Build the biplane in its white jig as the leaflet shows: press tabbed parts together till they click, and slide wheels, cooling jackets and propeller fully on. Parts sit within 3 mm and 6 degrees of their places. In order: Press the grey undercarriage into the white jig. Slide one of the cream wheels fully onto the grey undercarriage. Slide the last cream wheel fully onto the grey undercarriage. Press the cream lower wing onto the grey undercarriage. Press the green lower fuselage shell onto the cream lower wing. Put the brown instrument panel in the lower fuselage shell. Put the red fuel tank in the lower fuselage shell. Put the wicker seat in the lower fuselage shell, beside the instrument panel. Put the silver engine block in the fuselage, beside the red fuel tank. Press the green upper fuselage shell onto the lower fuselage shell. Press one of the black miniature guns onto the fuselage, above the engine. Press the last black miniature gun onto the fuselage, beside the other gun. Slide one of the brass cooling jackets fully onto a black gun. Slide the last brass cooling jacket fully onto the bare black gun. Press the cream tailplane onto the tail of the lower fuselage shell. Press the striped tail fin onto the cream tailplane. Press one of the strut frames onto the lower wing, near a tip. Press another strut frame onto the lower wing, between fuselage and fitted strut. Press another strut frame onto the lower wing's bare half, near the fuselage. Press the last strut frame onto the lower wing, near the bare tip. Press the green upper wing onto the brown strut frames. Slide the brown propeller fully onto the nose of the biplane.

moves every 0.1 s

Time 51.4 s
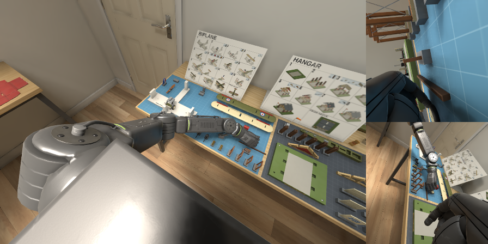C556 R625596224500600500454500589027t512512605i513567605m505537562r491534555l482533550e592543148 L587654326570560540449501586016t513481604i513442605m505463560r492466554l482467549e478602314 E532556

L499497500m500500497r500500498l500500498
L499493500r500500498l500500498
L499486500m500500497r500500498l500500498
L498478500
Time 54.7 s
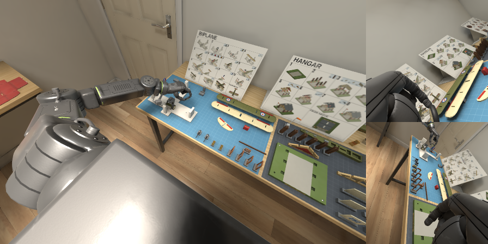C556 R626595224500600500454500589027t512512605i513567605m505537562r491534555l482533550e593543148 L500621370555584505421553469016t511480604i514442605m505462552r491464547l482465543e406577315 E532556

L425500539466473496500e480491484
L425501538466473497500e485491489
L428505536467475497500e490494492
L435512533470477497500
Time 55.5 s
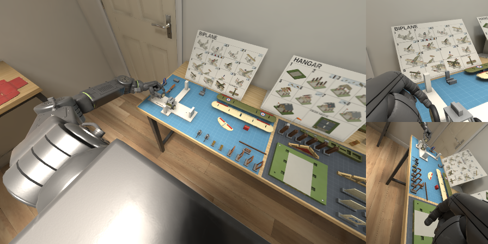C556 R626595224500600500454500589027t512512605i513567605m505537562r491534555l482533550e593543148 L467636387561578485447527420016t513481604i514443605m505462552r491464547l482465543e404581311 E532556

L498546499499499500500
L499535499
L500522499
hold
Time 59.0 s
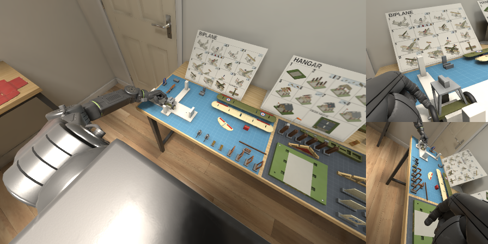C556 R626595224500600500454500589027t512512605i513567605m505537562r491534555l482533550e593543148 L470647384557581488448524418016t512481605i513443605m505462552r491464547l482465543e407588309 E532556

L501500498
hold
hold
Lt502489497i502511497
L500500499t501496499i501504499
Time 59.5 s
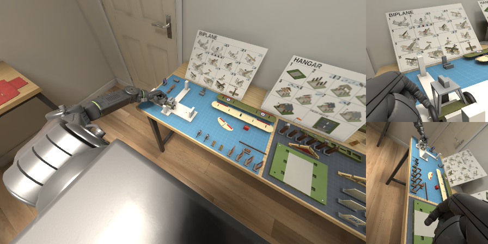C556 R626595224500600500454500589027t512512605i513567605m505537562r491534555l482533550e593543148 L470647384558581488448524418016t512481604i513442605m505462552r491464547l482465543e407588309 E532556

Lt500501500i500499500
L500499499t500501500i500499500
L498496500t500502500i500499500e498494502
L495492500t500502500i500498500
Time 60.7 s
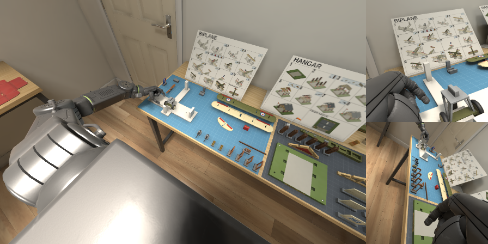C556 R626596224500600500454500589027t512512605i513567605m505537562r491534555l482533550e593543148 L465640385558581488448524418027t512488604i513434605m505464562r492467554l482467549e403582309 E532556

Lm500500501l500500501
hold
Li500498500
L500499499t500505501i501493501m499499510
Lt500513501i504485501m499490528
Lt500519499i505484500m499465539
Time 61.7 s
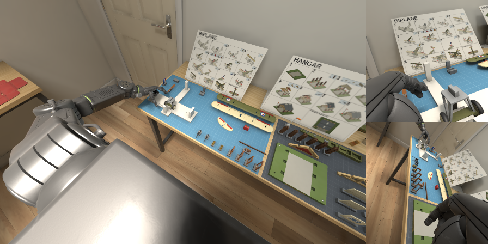C556 R626596224500600500454500589027t512512605i513567605m505537562r491534555l482533550e593543148 L466640385558581488448524418081t512510603i519411604m505414606r492467555l482467550e403582309 E532556

hold
L503495499t500491501i500506501m500506500
L508490498500500501500i500512501m500512500
L517479496500500502500t500492501i500506501
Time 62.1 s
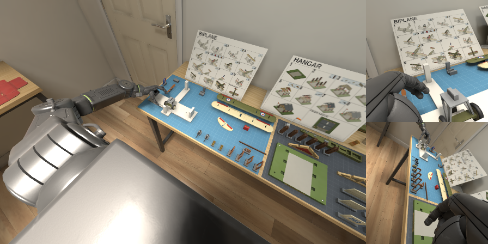C556 R626595224500600500454500589027t512512605i513567605m505537562r491534555l482533550e593543148 L467638384557581488448524418071t512503604i520420606m505419605r492467555l482467550e403581309 E532556

L527469493501500503500t500495500i500504500m500505500
L537457492501499503500t500495501
L544449490501499504500t501486501i500507501m500505500r500499499l500500498
L548443489501500504500t500499500i500499500m500501500r500500501l501500500
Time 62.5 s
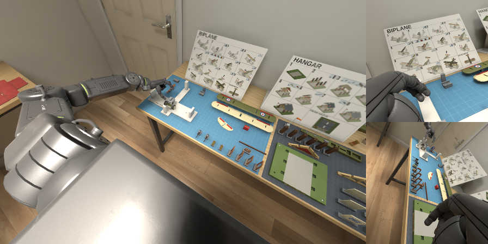C556 R626595224500600500454500589027t512512605i513567605m505537562r491534555l482533550e593543148 L477628383554583488448522418061t513496605i520423606m505423605r492467555l482467550e401571312 E532556

L551443488501500504500t500493500i500503500m500504500r500499500l500500499
L555449488501500505500t500506499i500499499m500498500r500500501l500500501
L560459487501499507500
L566472487502498510500m500497500
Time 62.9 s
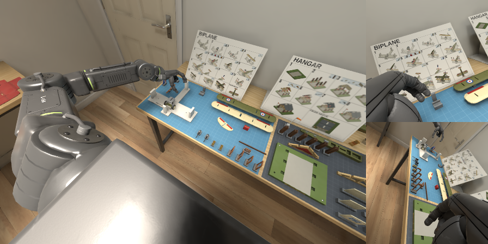C556 R626596224500600500454500589027t512512605i513567605m505537562r491534555l482533550e593543148 L494612379549587488446520418060t513496605i520423605m505424605r492466555l482467550e404565318 E532556

L571483487503497513500t500503500
L575491487504497514500
L577494487505497515500
L577496486505497515500
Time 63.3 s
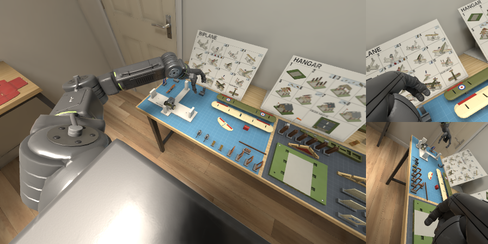C556 R626596224500600500454500589027t512512605i513567605m505537562r491534555l482533550e593543148 L521608374533594493445513417064t513499605i520423605m505422605r492466556l482467550e420574327 E532556

L578497485505498515500e584515525
L578497484504498516500e589507520
L577499483504498516500e592501514
L574507484504498514500e589500505
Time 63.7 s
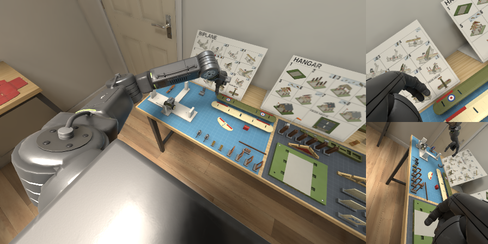C556 R625595224500600500454500589027t512512605i513567605m505537562r491534555l482533550e593543148 L545608370517599497445507417064t513499605i520423605m505422605r492466556l482467550e448578334 E532556

L568517485503499513500e582500497
L560533487503499510500e572505489
L552546488502499507500
L546557489502500505500
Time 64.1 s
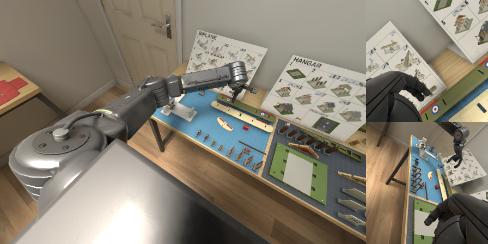C556 R625595224500600500454500589027t512512605i513567605m505537562r491534555l482533550e592543148 L564618366506600500446503416064t513499605i520423605m505422605r492466556l482467550e472579333 E532556

L542562490501500504500
L537560491501500504500
L532553492
L524540494501500502500
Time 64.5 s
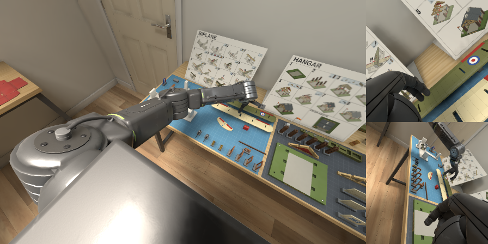C556 R625595224500600500454500589027t512512605i513567605m505537562r491534555l482533550e592543148 L577636364501600500446501416064t513499605i520423605m505422605r492466556l482467550e489583324 E532556

L515529495
L507517497
hold
hold
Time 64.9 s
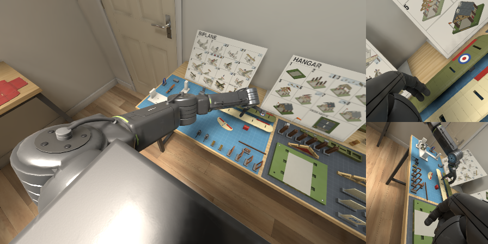C556 R625595224500600500454500589027t512512605i513567605m505537562r491534555l482533550e592543148 L580641363500600501446501416064t513499605i520423605m505422605r492466556l482467550e496583319 E532556

hold
hold
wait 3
L497500500
hold
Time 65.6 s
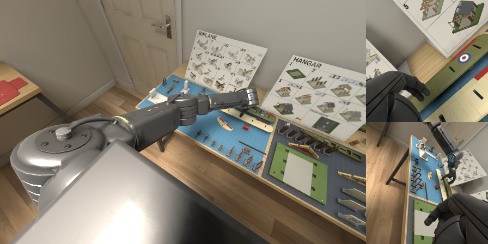C556 R625595224500600500454500589027t512512605i513567605m505537562r491534555l482533550e592543148 L580641363500600501446501416064t513499605i520423605m505422605r492466556l482467550e496584319 E532556

hold
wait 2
L498500500
L498502500
L498504500
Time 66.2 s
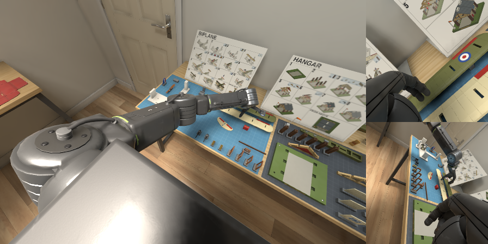C556 R625595224500600500454500589027t512512605i513567605m505537562r491534555l482533550e592543148 L580642363500600501446501416064t513499605i520423605m505422605r492466556l482467550e496584319 E532556

L498505499
L498507499500499500500
L498509499
L498514500
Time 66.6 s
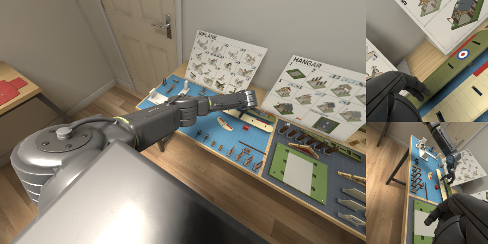C556 R625595224500600500454500589027t512512605i513567605m505537562r491534555l482533550e592543148 L580644363500600501446501416064t513499605i520423605m505422605r492466556l482467550e497585318 E532556

L499517500e510499492
L499518499e511498493
L498515500e509497494
L498509500
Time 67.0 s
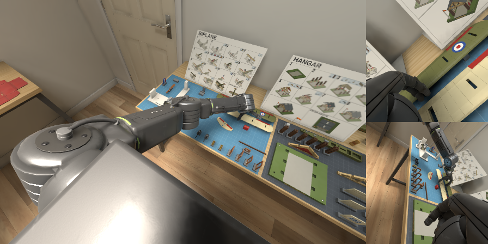C556 R625595224500600500454500589027t512512605i513567605m505537562r491534555l482533550e592543148 L580650363500600501447501415064t513499605i520423605m505422605r492466556l482467550e499584316 E532556

hold
hold
hold
hold
Lt500496500i500506500m500505500
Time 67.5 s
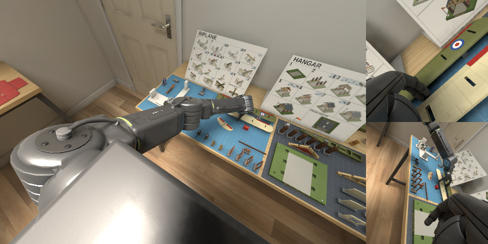C556 R625595224500600500454500589027t512512605i513567605m505537562r491534555l482533550e592543148 L579651363500600501447501415064t513499605i520423605m505422605r492466556l482467550e500584315 E532556

hold
Lt500496500i500505500m500505500
Lt500496500i500505500m500505500
Lt500496500i500505500m500505500
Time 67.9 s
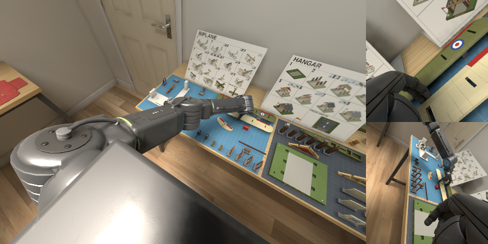C556 R625595224500600500454500589027t512512605i513567605m505537562r491534555l482533550e592543148 L579651363500600501447501415052t513494605i520430605m505429606r492466556l482467550e500584315 E532556

Lt500496500i500501500m500505500
Lt500499500i500501500m500501500
Lt500494500i500503500m500502499r500500499l500500499
Lt500489500i500505500m500504499r500500497l500500498
Lt500487500i500506500m500506499l501500498
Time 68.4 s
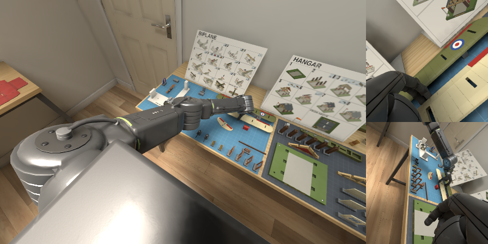C556 R625595224500600500454500589027t512512605i513567605m505537562r491534555l482533550e592543148 L579651363500600501447501415050t513493605i520431605m505430605r492466554l482467549e500584315 E532556

Ll501499498
Lt501488499i499507499m500507499r500500498l501499498
L499497499r500500498
L499492499r500500498l500500498
L499485499
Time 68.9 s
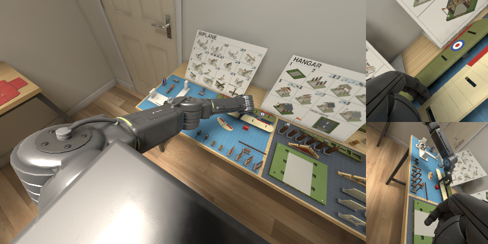C556 R625595224500600500454500589027t512512605i513567605m505537562r491534555l482533550e592543148 L579650363500600501447501415049t513493605i520431605m505431605r492466551l482466546e500584315 E532556

L498478500m500506499r500500498l500500498
L498475499
L498476500
L499482499i500506500r500499498l500499499
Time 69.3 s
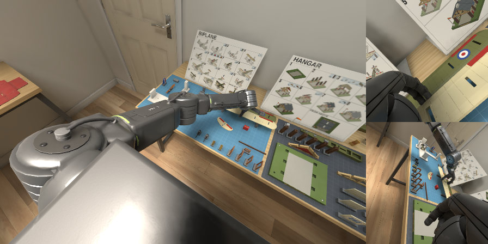C556 R625595224500600500454500589027t512512605i513567605m505537562r491534555l482533550e592543148 L580643363500600501447501415049t513493605i520431605m505431605r492466549l482466544e497583319 E532556

hold
L499494499
hold
hold
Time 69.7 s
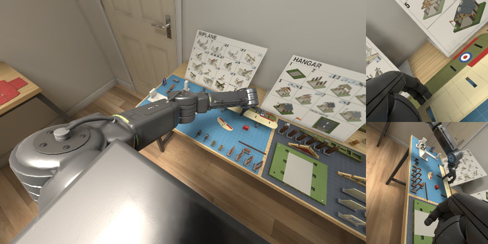C556 R625595224500600500454500589027t512512605i513567605m505537562r491534555l482533550e592543148 L580641363500600501447501415049t513493605i520431605m505431605r492465548l482465544e496582320 E532556

Lr499499499l500499499
L497499500
L493498501
L486498502
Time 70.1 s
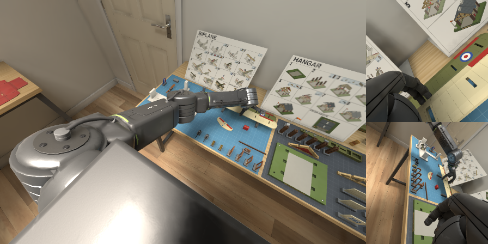C556 R625595224500600500454500589027t512512605i513567605m505537562r491534555l482533550e592543148 L579641363500600501447501415049t513493605i520431605m505431605r491465547l482464543e495582320 E532556

L473496505
L461494507
L451492509e448503523
L445492510e444501522
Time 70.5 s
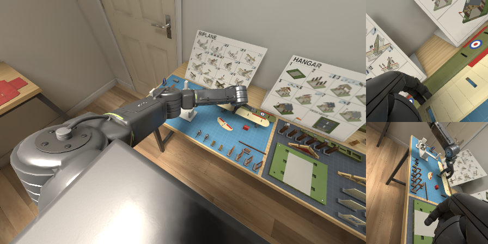C556 R625595224500600500454500589027t512512605i513567605m505537562r491534555l482533550e592543148 L567639366501600501447501415049t513493605i520431605m505431605r491465547l482464543e483584326 E532556

L443492511e443499519
L442492511e442498515
L442492511e444496512
L442492511e444494509
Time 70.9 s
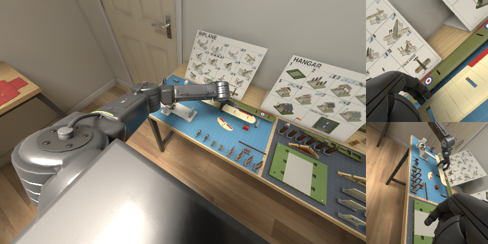C556 R625596224500600500454500589027t512512605i513567605m505537562r491534555l482533550e592543148 L552637369501600501447501415049t513493605i520431605m505431605r491465547l482464543e465584331 E532556

L442491512500500500500e445492506
L441491512
L441492511
L441492511
